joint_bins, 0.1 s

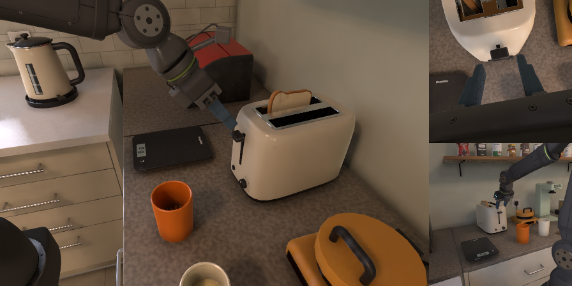R joints -11 3 105 -16 37 12, 511 57 209, 60 -5 -80, 10 -99 14, 49. Camera 368 -362 471, 23 77 -59, 96 -28 1

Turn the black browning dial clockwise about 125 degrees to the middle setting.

122 128 134 103 130 146 113
